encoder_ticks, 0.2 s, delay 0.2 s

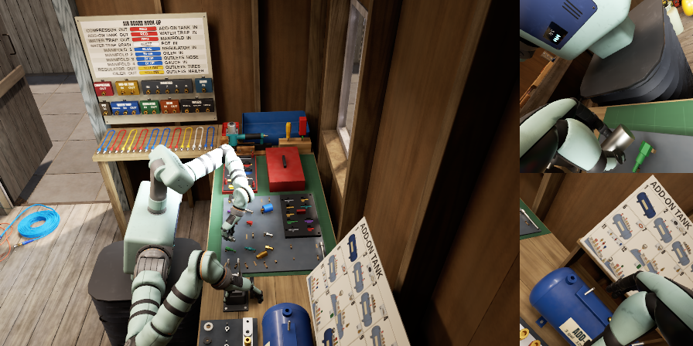R joints 3 95 58 117 138 -121 74, 387 -399 359, 0 0 -100, 100 0 0, 81, tips 13 -10 103, 18 89 104, 3 90 105. L joints 81 68 -70 129 -85 75 97, 325 108 101, 1 -1 -100, 67 74 0, 11, tips 13 -22 104, 13 -54 105, 6 -37 55. Torso joints 163. Base. Camera 420 -1111 1359, 3 80 -60, 100 -6 -2
2083,3128,2704,3384,3622,675,2887,81,13,-10,103,18,89,104,3,90,105,2974,2817,1252,3520,1087,2899,3153,11,13,-22,104,13,-54,105,6,-37,55,163,0,0,2048

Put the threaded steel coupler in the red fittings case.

2082,3128,2704,3384,3621,675,2886,81,13,-10,103,18,89,104,3,90,105,3004,2955,1182,3474,1074,3187,2582,0,14,-35,101,15,-41,101,6,-37,54,163,0,0,2048
